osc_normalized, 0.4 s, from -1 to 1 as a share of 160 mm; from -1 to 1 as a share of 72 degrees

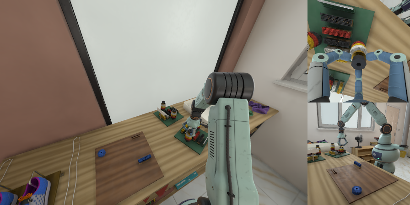R 388 -307 133, -1 1 -100, -2 100 1, 39, tips 0 -28 133, 24 13 132, -24 13 133. Base. Camera 48 172 780, 73 -36 -58, -44 -90 0

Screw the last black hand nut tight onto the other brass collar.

[0.000, 0.000, 0.000, 0.003, -0.007, 0.435, 0.60, 0.000, 0.034, 0.006, -0.020, -0.012, -0.001, 0.032, -0.012, -0.001, 0.000, 0.000, 0.000]
